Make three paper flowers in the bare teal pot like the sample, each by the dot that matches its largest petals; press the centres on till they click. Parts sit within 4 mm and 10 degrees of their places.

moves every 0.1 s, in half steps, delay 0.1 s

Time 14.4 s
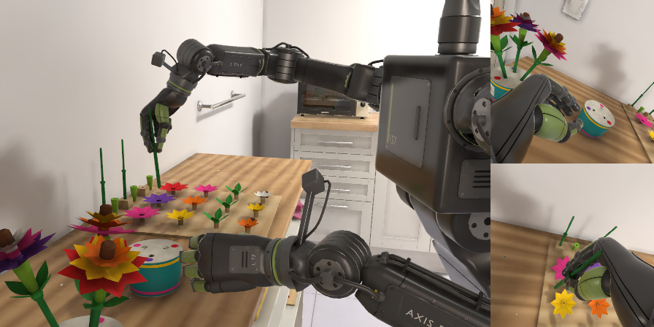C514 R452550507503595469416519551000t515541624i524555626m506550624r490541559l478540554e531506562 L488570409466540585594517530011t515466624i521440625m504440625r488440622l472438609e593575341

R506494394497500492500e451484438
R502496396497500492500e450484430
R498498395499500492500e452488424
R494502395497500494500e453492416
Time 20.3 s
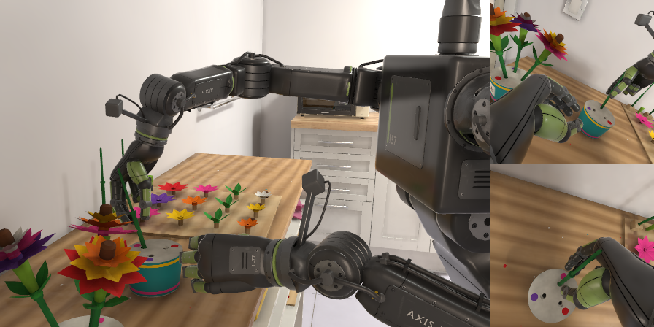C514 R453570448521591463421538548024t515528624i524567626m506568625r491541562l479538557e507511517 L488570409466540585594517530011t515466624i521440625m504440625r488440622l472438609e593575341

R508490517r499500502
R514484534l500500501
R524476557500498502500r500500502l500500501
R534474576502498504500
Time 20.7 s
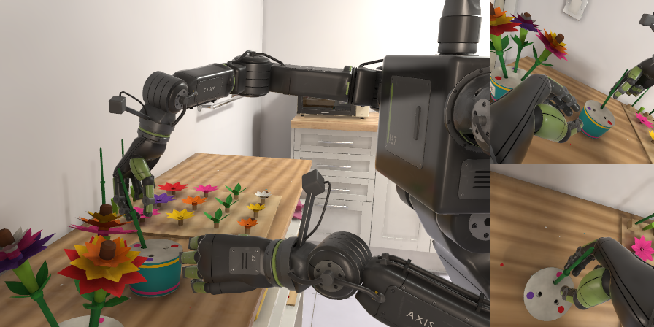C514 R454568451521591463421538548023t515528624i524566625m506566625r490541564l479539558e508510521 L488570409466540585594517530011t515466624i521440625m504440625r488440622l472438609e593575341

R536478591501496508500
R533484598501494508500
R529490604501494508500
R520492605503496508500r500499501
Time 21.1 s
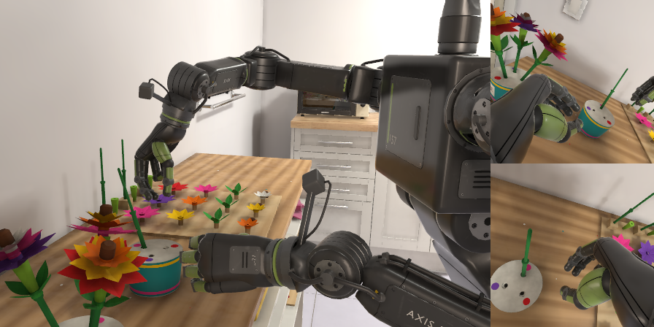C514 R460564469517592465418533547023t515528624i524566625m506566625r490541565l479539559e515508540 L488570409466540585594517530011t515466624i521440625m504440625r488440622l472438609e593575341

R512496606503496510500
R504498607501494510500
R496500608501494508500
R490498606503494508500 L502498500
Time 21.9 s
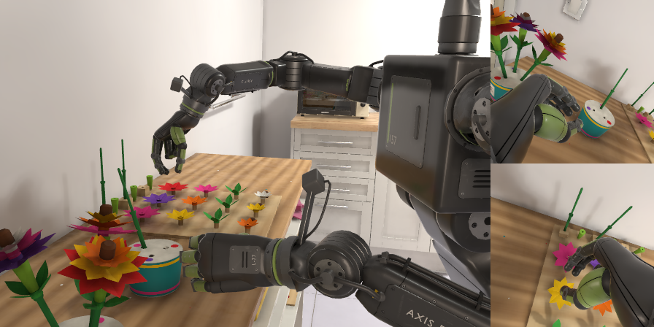C514 R458564515505595469411519541023t515528624i524566625m506566625r490540566l479539559e538511569 L488570409466540585594517530011t515466624i521440625m504440625r488440622l472438609e593575341

R459504594501496510500
R453506591501494510500
R446508588503494512500
R440508584503496512500
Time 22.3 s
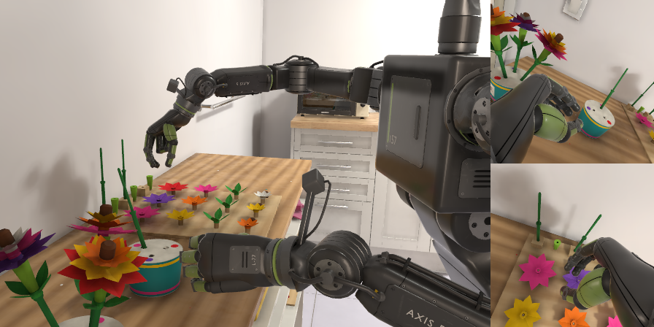C514 R449565536500595470408512538023t515528624i524566625m506566625r490540566l479539559e543514572 L488570409466541585594517530011t515466624i521440625m504440625r488440622l472438609e593575341

R435512575503496510500
R433514563503496510500
R437514539503496510500
R449516520503498508500
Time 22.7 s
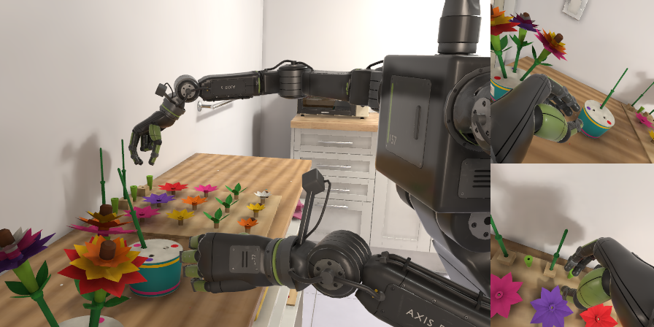C514 R435568553494596471406505535023t515528624i524566625m506566625r490540566l479539559e537517568 L488570409466541585594517530011t515466624i521440625m504440625r488440622l472438609e593575341

R466512500
R481510488502500504500
hold
R501500494
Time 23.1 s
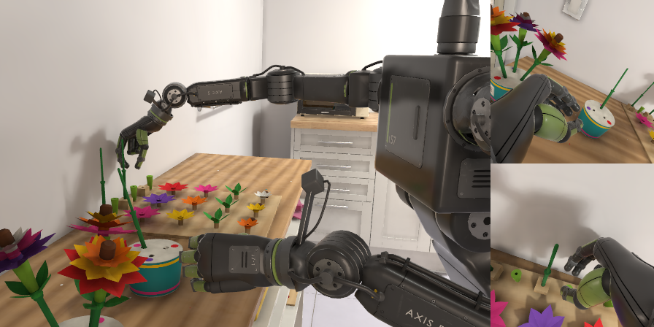C514 R426572555491596472406501534023t515528624i524566625m506566625r490540566l479539559e530520562 L488570409466541585594517530011t515466624i521440625m504440625r488440622l472438609e593575341

R502498498500500500500
hold
hold
hold
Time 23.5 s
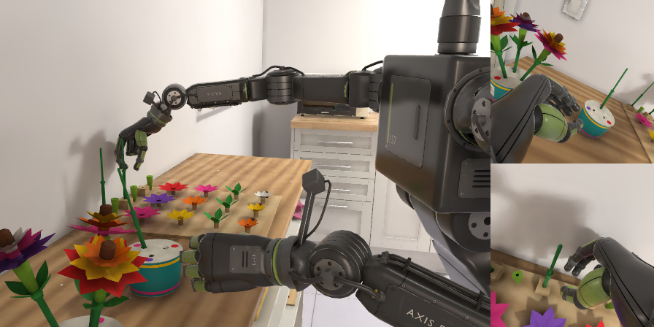C514 R426572555490596473406500533023t515528624i524566625m506566625r490540566l479539559e530520562 L488570409466540585594517530011t515466624i521440625m504440625r488440622l472438609e593575341

hold
R502496496
R503496494
hold
R502496498
hold
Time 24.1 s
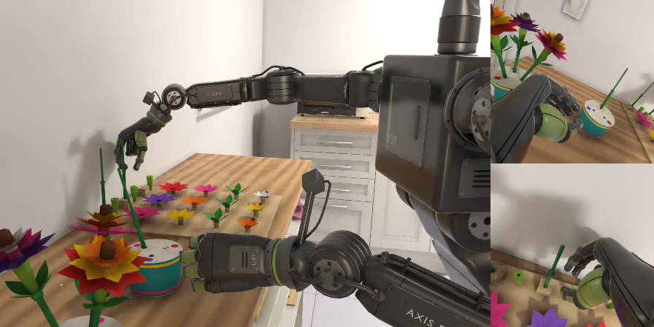C514 R426572554490596473406500533023t515528624i524566625m506566625r490540566l479539559e530520562 L488570409466541585594517530011t515466624i521440625m504440625r488440622l472438609e593575341

hold
R499502488t500498500i500502500m500502500
R495508477498500502500
R493514471
R493512471
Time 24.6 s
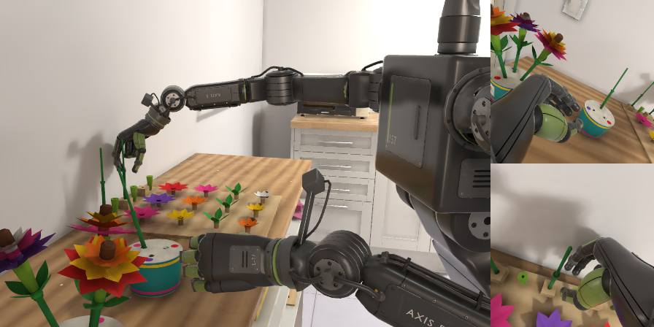C514 R425574552490595472406500533026t515526624i524568625m506568625r490540566l479539559e529520561 L488570409466541585594517530011t515466624i521440625m504440625r488440622l472438609e593575341

R495510475
R496506483
hold
hold
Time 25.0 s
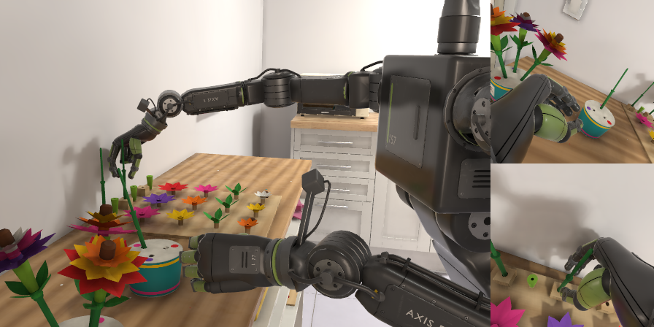C514 R423576547490595472406500533027t515526624i524568625m506568625r490540566l479539559e528521559 L488570409466540585594517530011t515466624i521440625m504440625r488440622l472438609e593575341

hold
R502496498t500506500i500495500m500496500
hold
Ri500494500m500496500
Rt500505500i500494500m500495500
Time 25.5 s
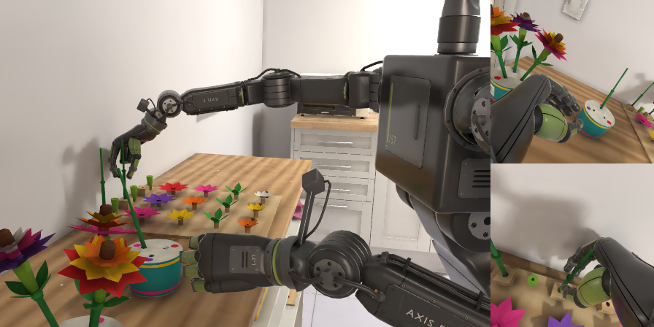C514 R423576547490595472406500533018t515531624i524563626m506564625r490540566l479539559e527521559 L488570409466540585594517530011t515466624i521440625m504440625r488440622l472438609e593575341

Rt500504500i500494500
Rt500504500i500494500m500495500
Rt500505500i500494500m500495500
Rt500505500i500494500m500495500
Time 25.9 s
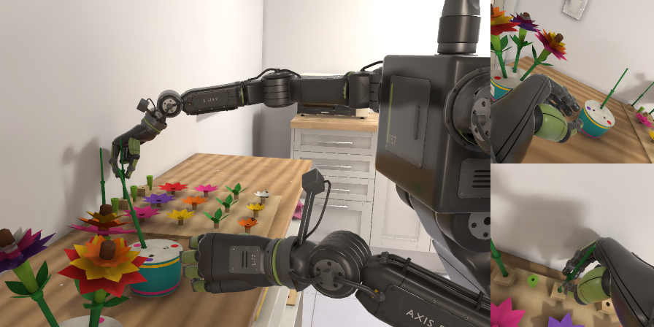C514 R423576547490595472406500533007t515535625i524556626m506559625r490540566l479539559e527521559 L488570409466540585594517530011t515466624i521440625m504440625r488440622l472438609e593575341

Rt500505500i499495500m500495500
Rt500500499i499498499m500495500
Rt501503499i499496499m501500500
Rt501509498i499494498m500499499r500501498l500501499
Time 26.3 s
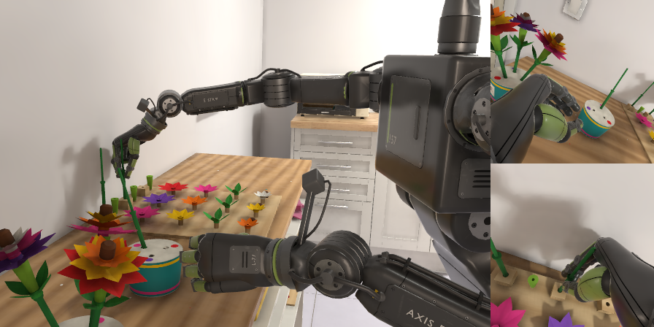C514 R423576547490595472406500533002t514535625i524553626m506553625r490540566l479539559e527521559 L488570409466540585594517530011t515466624i521440625m504440625r488440622l472438609e593575341

R502490498t502513497r500500497l501501498
R502474498t502511497i499497499r500500497l501500497
R502460500r500500497l501500498
R502452498r500500497l500500498e500474502
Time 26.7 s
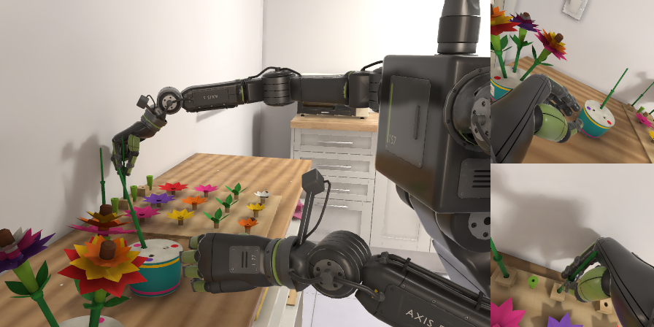C514 R423573547490595472406500533001t513536625i524551626m506553625r490540563l479539557e528520559 L488570409466541585594517530011t515466624i521440625m504440625r488440622l472438609e593575341

R514448481504494500500
R536444452506484497500r500501498l500501498
R550450429509478495500
R556460416511476495500
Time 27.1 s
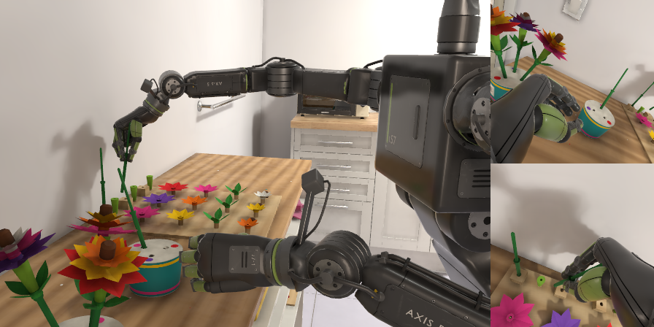C514 R428562541493596474404500526000t513537625i524551626m506553625r491541560l479540554e530514562 L488570409466540585594517530011t515466624i521440625m504440625r488440622l472438609e593574341

R556470410511476495500t503509498r499501499
R555474408509476495500
R551476407509476495500
R549478405509476495500
